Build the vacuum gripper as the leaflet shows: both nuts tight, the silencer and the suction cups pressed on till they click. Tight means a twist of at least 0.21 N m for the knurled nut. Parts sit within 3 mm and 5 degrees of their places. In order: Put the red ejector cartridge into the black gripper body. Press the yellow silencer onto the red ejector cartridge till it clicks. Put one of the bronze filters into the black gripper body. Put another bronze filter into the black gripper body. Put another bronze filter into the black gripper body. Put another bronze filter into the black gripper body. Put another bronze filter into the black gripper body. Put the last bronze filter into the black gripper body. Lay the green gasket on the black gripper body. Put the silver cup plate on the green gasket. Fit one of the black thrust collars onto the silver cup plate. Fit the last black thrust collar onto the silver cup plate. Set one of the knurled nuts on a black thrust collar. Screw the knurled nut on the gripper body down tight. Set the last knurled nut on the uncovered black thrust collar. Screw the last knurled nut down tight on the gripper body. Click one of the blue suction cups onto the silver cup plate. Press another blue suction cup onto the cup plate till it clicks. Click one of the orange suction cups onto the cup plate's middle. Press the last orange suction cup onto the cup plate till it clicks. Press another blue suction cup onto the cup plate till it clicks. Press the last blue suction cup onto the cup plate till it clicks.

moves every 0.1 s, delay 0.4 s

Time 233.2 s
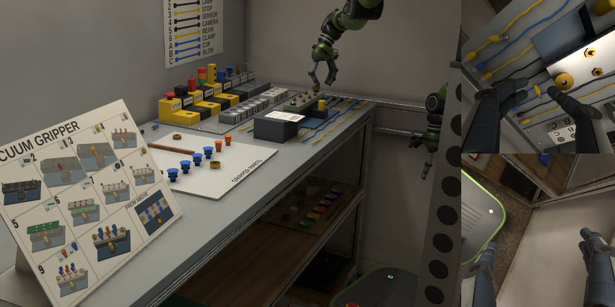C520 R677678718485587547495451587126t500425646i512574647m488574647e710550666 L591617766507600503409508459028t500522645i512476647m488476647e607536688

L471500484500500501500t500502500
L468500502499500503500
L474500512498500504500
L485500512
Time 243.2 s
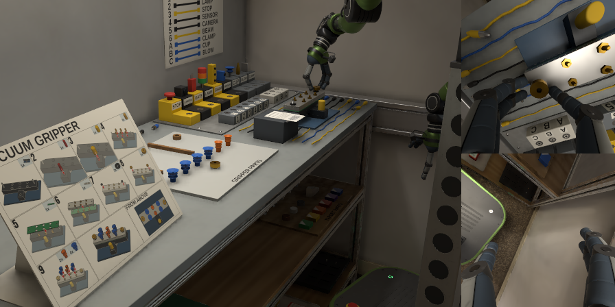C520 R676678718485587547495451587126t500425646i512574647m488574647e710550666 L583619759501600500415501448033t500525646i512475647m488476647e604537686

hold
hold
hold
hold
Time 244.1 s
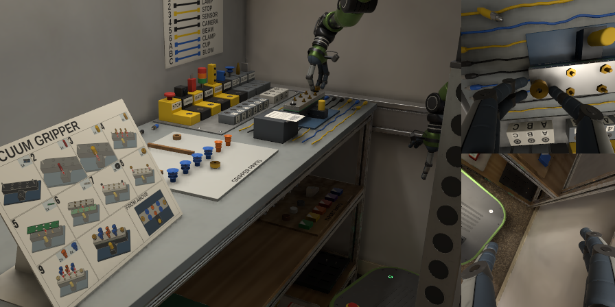C520 R676678718485587547495451587126t500425646i512574647m488574647e710550666 L583619759501600500435501424033t500526646i512475647m488476647e602531693

L500499499t500499500i500505500m500505500
Li500505500m500501500
L500499499i500505500
L500499499500504500500i500506500
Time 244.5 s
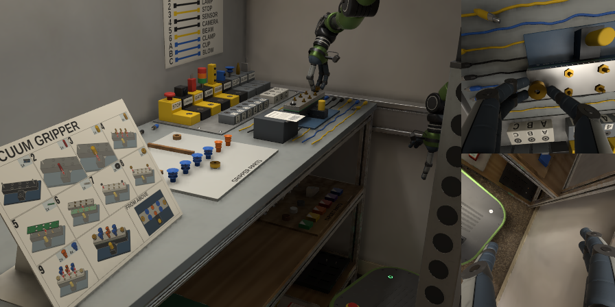C520 R677678718485587547495451587126t500425646i512574647m488574647e710550666 L583618758500600500433500425025t500521646i512479647m488479647e603534690

L500499498500511500500t500492497i500504498m500506498
L500499498500518500500t500485494i500509496m500511496
L500499498500522500500t500488496i500507497m500509498
L500499499500523501500t500488496i500508497m500509497
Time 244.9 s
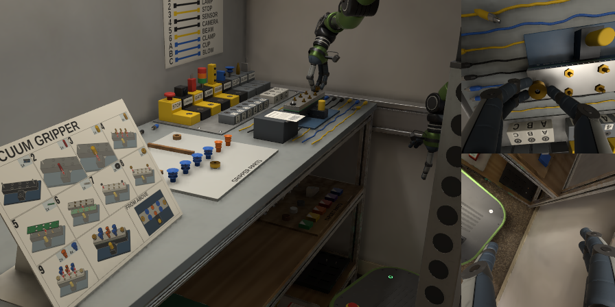C520 R676678718485587547495451587126t500425646i512574647m488574647e710550666 L583618758500600500433500425023t500522646i512483647m488480647e603533691

L500499499501523501500t500487496i500509497m500510497
L500499499501523500500
L500499499501524500500t500486495m500511496
L500499499500524500500i500510496
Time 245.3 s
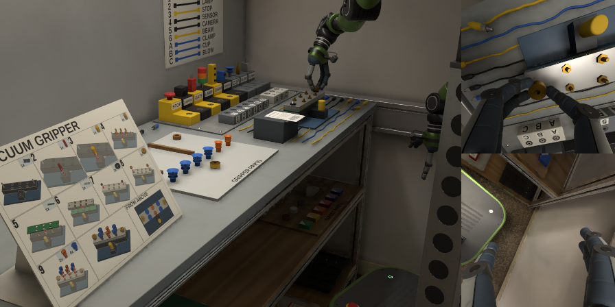C520 R676678718485587547495451587126t500425646i512574647m488574647e710550666 L583619758500600500420500440020t500520645i512483647m488482647e604536687

L500499499500523501500
L500499499500523501500
L500499499500523500500t500485494m500512496
L500499499500523500500i500511496
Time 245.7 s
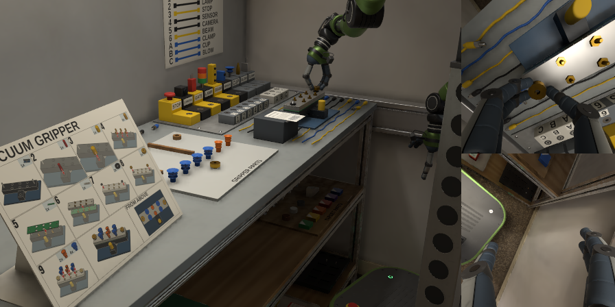C520 R676678718485587547495451587126t500425646i512574647m488574647e710550666 L583619758500600500407500464020t500520645i512484646m488482647e605541682

L500498499500523500500
L501499499501523500500
L501499499501523500500t500484494m500513496
L501499499501523500500
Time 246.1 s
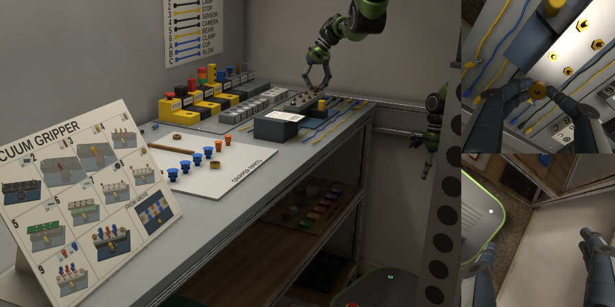C520 R676678718485587547495451587126t500425646i512574647m488574647e710550666 L583619758500600500401500490019t500520645i512484646m488482646e606545676

L501498499500523501500t500483493i500512495m500514495
L501499499500523501500
L501498499500524500500
L501499499501524500500
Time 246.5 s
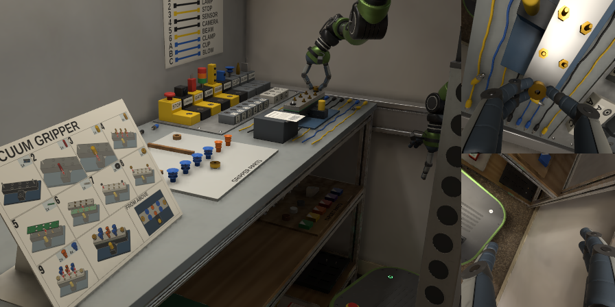C520 R676678718485587547495451587126t500425646i512574647m488574647e710550666 L583619758500600500401500516019t500520645i512484646m488482646e606548671

L501498499501523500500
L501498499501523500500
L501498499500523500500
L501498499500523500500
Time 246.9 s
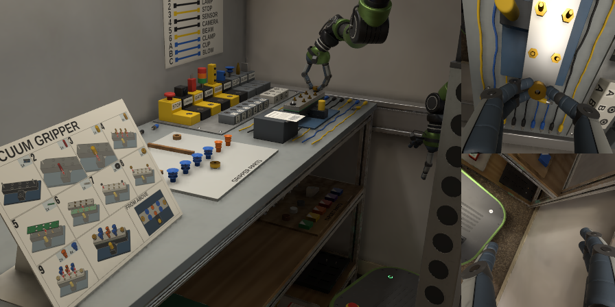C520 R676678718485587547495451587126t500425646i512574647m488574647e710550666 L583619758500600500409500542019t500520645i512484646m488482646e606551666

L501499499500523500500
L501498499501523500500
L501498499501524500500
L501498499500524500500
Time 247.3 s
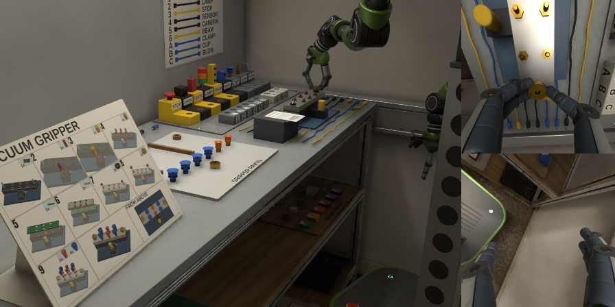C520 R676678718485587547495451587126t500425646i512574647m488574647e710550666 L583619759500600500424500565019t500520645i512484646m488482646e606553662

L501498499500523500500
L501498499500519500500
hold
hold
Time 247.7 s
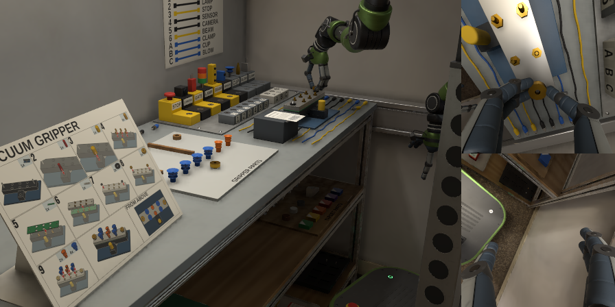C520 R676678718485587547495451587126t500425646i512574647m488574647e710550666 L583619759500600500441500581019t500520645i512484646m488482646e605554659

hold
hold
L502498499500501500500t500487496i500509497m500510497
Lt500496499i500503499m500504499
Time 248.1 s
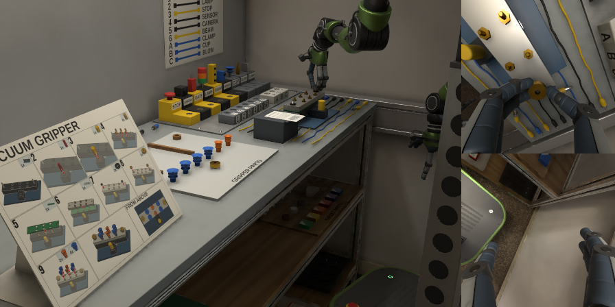C520 R676678718485587547495451587126t500425646i512574647m488574647e710550666 L583619759499600500461500592019t500520645i512484646m488482646e604555658

Lt500501500i500499500m500499500
Lt500502500i500498500m500498500
L501499499t500503500i500497500m500496500
Lt500503500i500496500m500496500
hold
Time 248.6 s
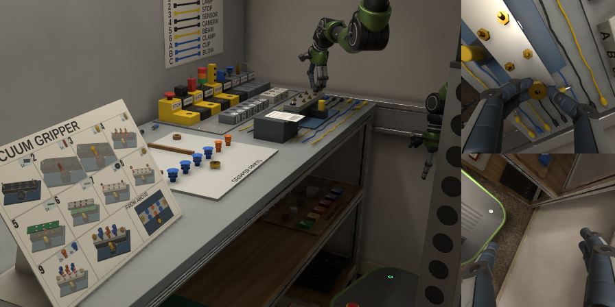C520 R676678718485587547495451587126t500425646i512574647m488574647e710550666 L583619759499600500462500593021t500521646i512483646m488482647e604555657

Li500496500m500497500
Li500497500
Li500497500
hold
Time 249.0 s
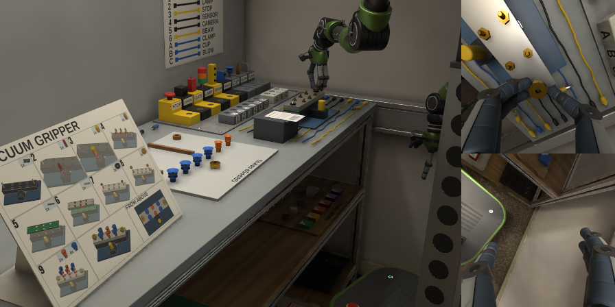C520 R677678718485587547495451587126t500425646i512574647m488574647e710550666 L583618759499600500462500593028t500524646i512480646m488478647e604555657

hold
L500499499500496500500
L501499499500480499500
L501500499500460499500
L501500499500443500500
L500499499500435501500
L500498500501431501500
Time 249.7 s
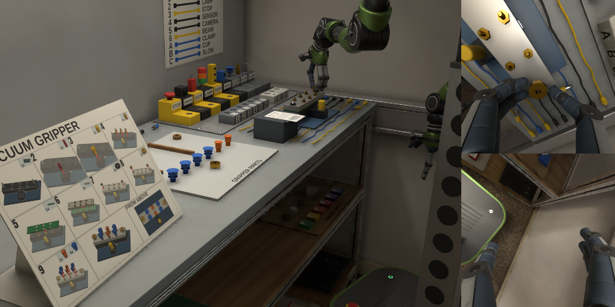C520 R676678718485587547495451587126t500425646i512574647m488574647e710550666 L583618759499600500461500592032t500525646i512476647m488476647e604555658

L499498500500430501500
L499499500500429501500
L499499500499430501500
L500499499499430501500
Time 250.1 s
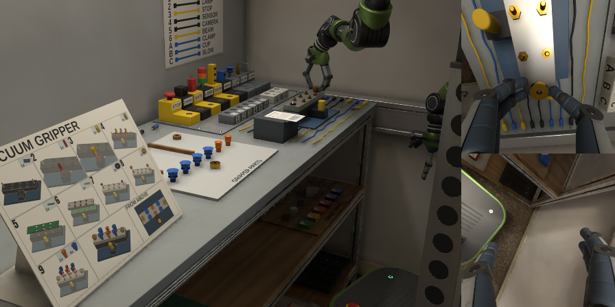C520 R676678718485587547495451587126t500425646i512574647m488574647e710550666 L583619758501600499425501567032t500525646i512476647m488476647e606553663

L500498499499431500500
L500497498499448500500
L499497497499470500500
L500498497499488500500
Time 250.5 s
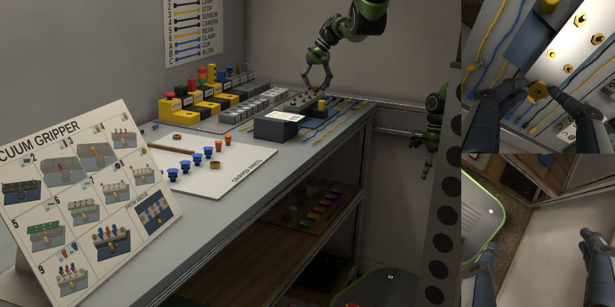C520 R677678718485587547495451587126t500425646i512574647m488574647e710550666 L583619759501600501402501482032t500525646i512476647m488476647e606545677

hold
hold
hold
hold
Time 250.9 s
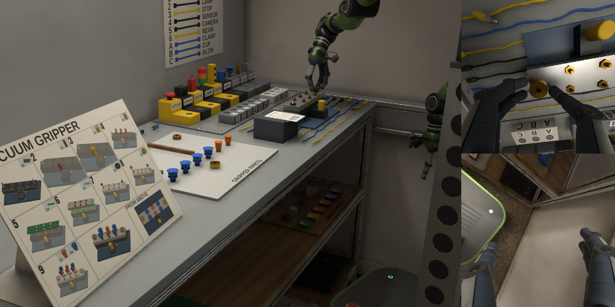C520 R676678718485587547495451587126t500425646i512574647m488574647e710550666 L583619759499600501431500427032t500525646i512476647m488476647e603534690

hold
L501500498
Lt500494500i500505500m500505500
hold
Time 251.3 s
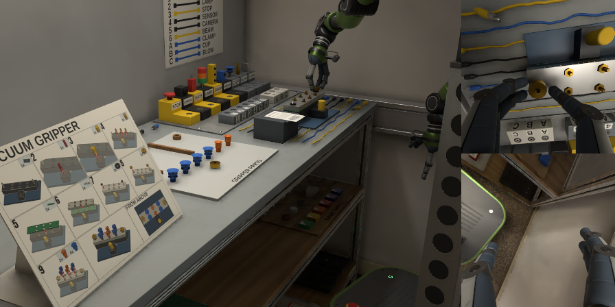C520 R677678718485587547495451587126t500425646i512574647m488574647e710550666 L583618759500600500434500425032t500525646i512476647m488476647e603533691

Li500505500m500505500
Lt500497500i500505500m500505500
Lt500500499i500505500m500502500
Li500505500m500501500
L500499498500504500500t500495498i500502499m500503499
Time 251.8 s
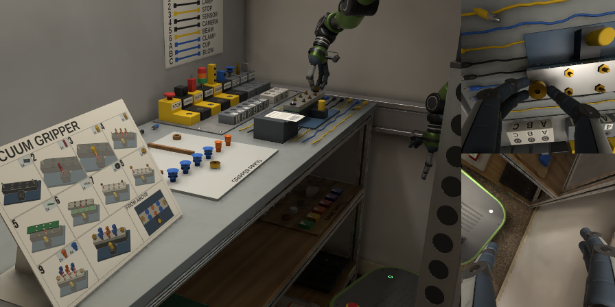C520 R676678718485587547495451587126t500425646i512574647m488574647e710550666 L583619758500600500434500425024t500521646i512479647m488480647e603533691

L500499498500511500500t500488496i500506497m500508497
L500499498500518500500t500485495i500508496m500511496
L500499499500522500500
L500499499500523500500t500486495i500508497m500511496
L501498499500524500500t500485495i500510497m500512496
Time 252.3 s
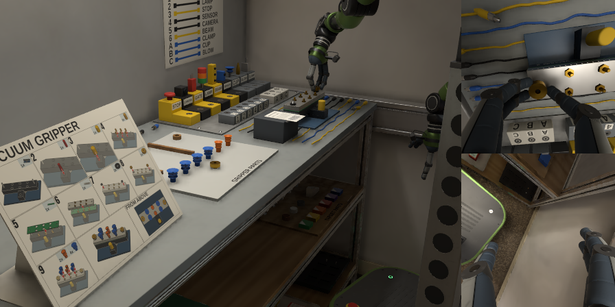C520 R677678718485587547495451587126t500425646i512574647m488574647e710550666 L583619759500600500433500426022t500522645i512483647m488481647e603533691

L501499499501524500500t500484494i500511496m500513495
L501499499501524500500t500483493i500512496m500514495
L501499498501524500500
L501498498500524500500
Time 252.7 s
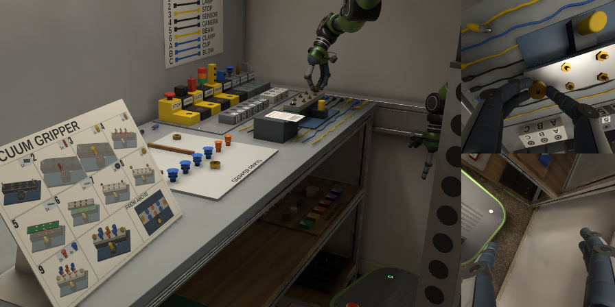C520 R676678718485587547495451587126t500425646i512574647m488574647e710550666 L583619758500600500418500442019t500519645i512483646m488482646e605537686

L501498499500524500500
L501498499500524500500
L501499499500524500500
L501499498500524500500
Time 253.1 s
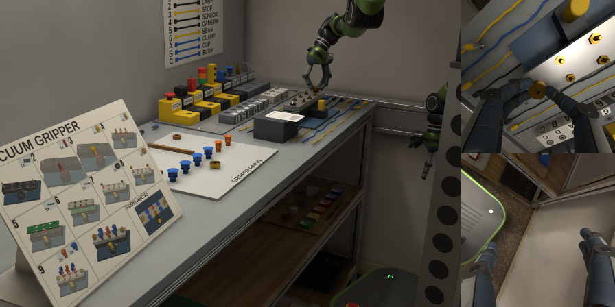C520 R676678718485587547495451587126t500425646i512574647m488574647e710550666 L583619758500600500406500466018t500519645i512484646m488482646e606542681

L501499499501524500500
L501499500501524500500
L501499501501524500500
L501499502501524500500i500507497m500516494
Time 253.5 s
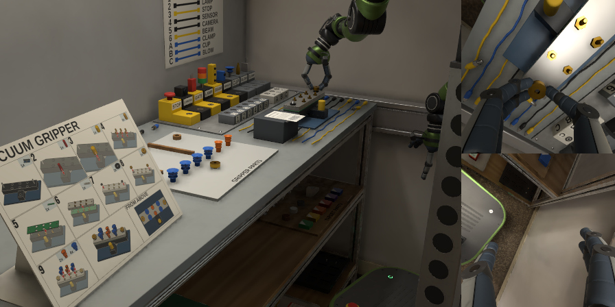C520 R676678718485587547495451587126t500425646i512574647m488574647e710550666 L583619758500600500400500492019t500519645i512484646m488482646e606546675

L502499502501524500500
L502498502501524500500i500505498
L502499502501525500500
L502499502501525500500
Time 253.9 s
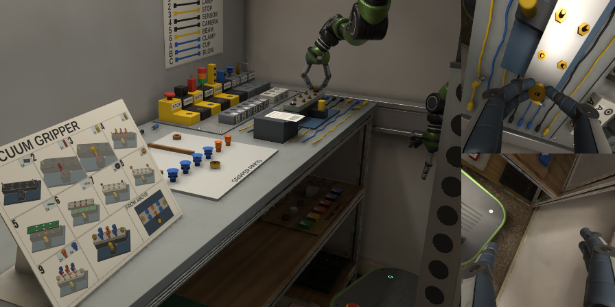C520 R676678718485587548495451587126t500425646i512574647m488574647e710550666 L583619758500600499402500519017t500519645i512488645m488481647e606549670

L503499502501522500500i500504499m500515495
L503498502501517500500
L503498502501513500500
L504499501500511500500m500517494
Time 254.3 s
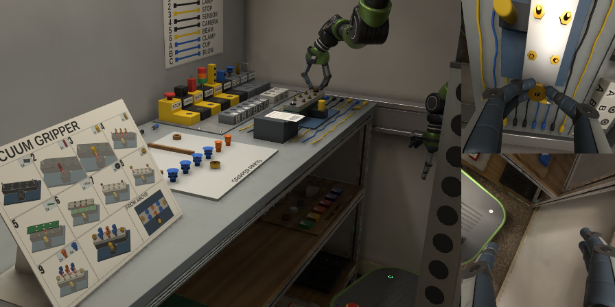C520 R676678718485587547495451587126t500425646i512574647m488574647e710550666 L582619758500600500410500544017t500519645i512488645m488481647e606552665

L503499500500509500500
L503499500500508499500i500507497m500517493
L503499500501511499500
L502499499501516499500
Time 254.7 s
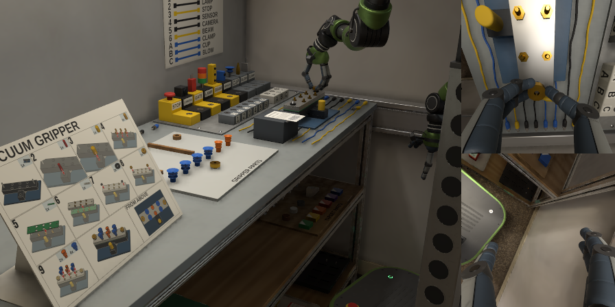C520 R676678718485587547495451587126t500425646i512574647m488574647e710550666 L582619758500600500421500561018t500519645i512487645m488480647e606553662

L502499499501517500500
L502499499500515500500
L502499499500512500500
L502499499500510499500
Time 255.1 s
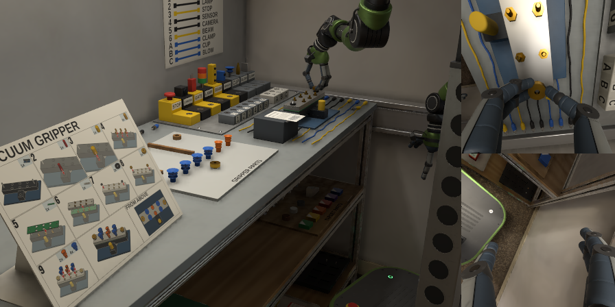C520 R676678718485587547495451587126t500425646i512574647m488574647e710550666 L583619759500600500428500569018t500519645i512485646m488481646e605553661

L501499499500509499500
L502499499500508499500
L502499499500511500500
L502499499500515500500
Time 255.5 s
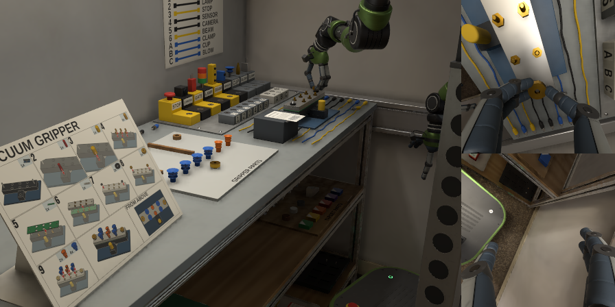C520 R676678718485587547495451587126t500425646i512574647m488574647e710550666 L583618759499600500441500581018t500519645i512484646m488482646e605554659

L502499499501516499500
hold
L503499499501506499500
hold
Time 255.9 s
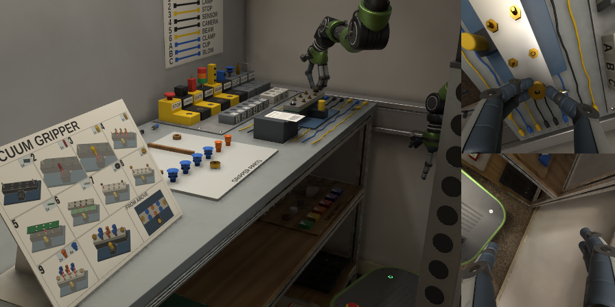C520 R676678718485587547495451587126t500425646i512574647m488574647e710550666 L583618759500600500448500585018t500519645i512484646m488482646e605554659

hold
hold
L501499499500500500500
hold
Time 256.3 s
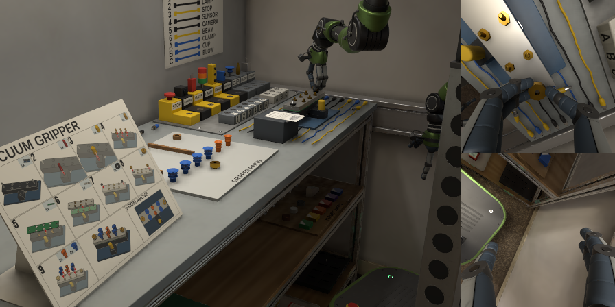C520 R676678718485587547495451587126t500425646i512574647m488574647e710550666 L582618759500600500461499592018t500519645i512485646m488482646e604555657

hold
hold
L501499499500500500500
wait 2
L501499499
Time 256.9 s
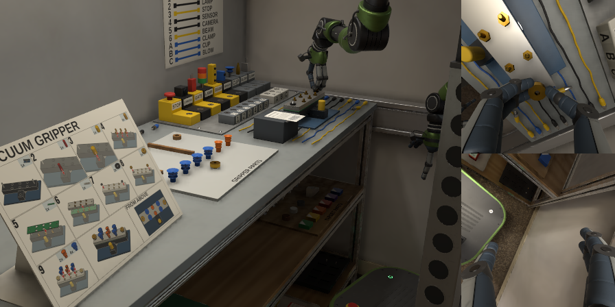C520 R676678718485587547495451587126t500425646i512574647m488574647e710550666 L582618759499600500461499592018t500519645i512485645m488482646e604555657

L501499499500500500500
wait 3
Lt500487496i500507498m500513496
Lt500495498i500503499m500505498
Lt500501500i500499500m500499500
Lt500502500i500498500m500498500
Lt500503500i500497500m500497500
Lt500503500i500496500m500497500
hold
hold
Lt500501500i500496500
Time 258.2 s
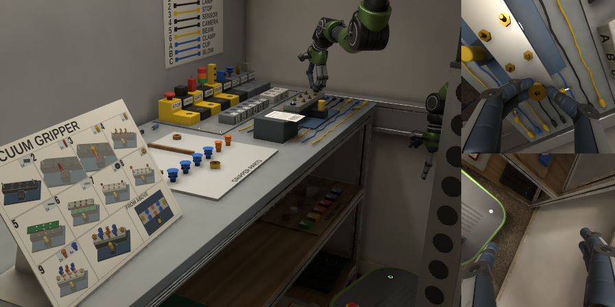C520 R676678718485587547495451587126t500425646i512574647m488574647e710550666 L582618759499600500460500592021t500520645i512484646m488480646e604555658

Lt500501500
Li500496501
Lm500499500
Lt500501500
hold
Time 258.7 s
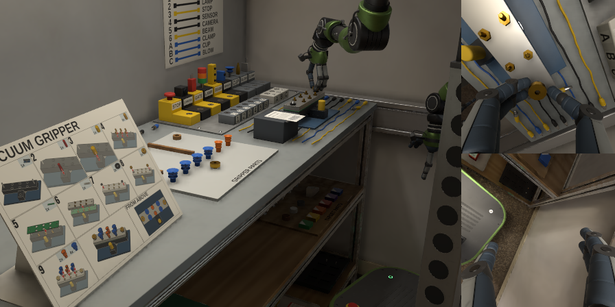C520 R677678718485587547495451587126t500425646i512574647m488574647e710550666 L582618759499600500461500592028t500524645i512480646m488477646e604555658

hold
L501487499500502499500
L501475497500501499500t500502500i500498500m500499500
L495470486500494499500
L487474472500485500500m500499500
L479482460500479500500
L475489454500477500500
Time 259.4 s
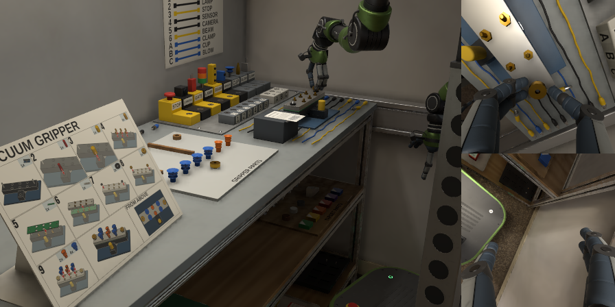C520 R676678718485587547495451587126t500425646i512574647m488574647e710550666 L582617759500600500461500592032t500525645i512476647m488476647e604555657

L473495452500476500500
L472498451499475500500
L472499452499475500500
L472500452499475500500
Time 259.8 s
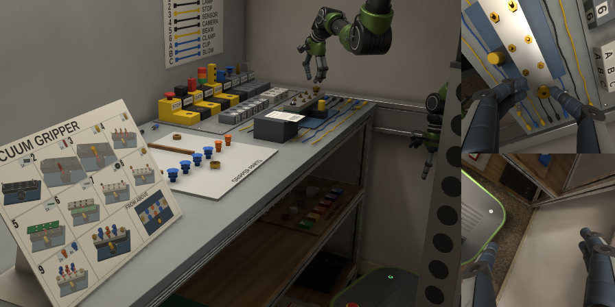C520 R676678718485587547495451587126t500425646i512574647m488574647e710550666 L578608750500600501447500585035t500527645i512474647m488475647e604557651

L473500452499476501500
L473500452499476501500
L473500452499476501500
L473500452500475500500
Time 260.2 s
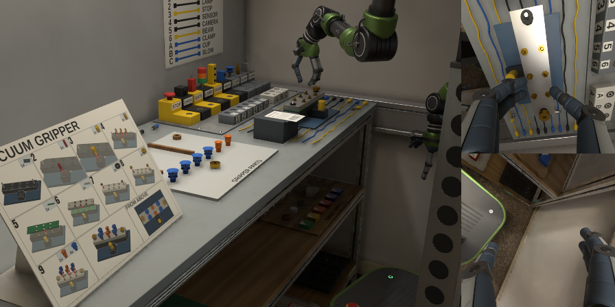C520 R676678718485587547495451587126t500425646i512574647m488574647e710550666 L569608734501600501425500567035t500527645i512474647m488475647e605559640

L473500452500475500500
L473500452500475500500
L473500452499476500500
L473500452499476500500
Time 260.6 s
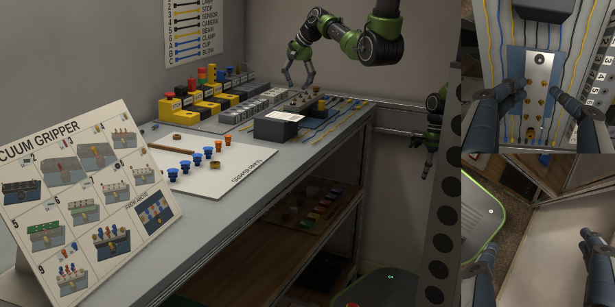C520 R676678718485587547495451587126t500425646i512574647m488574647e710550666 L560608718500600500410500543035t500527645i512474647m488475647e607561631

L472500451499477500500
L472499452499479501500
L476500457499486501500
L481500466
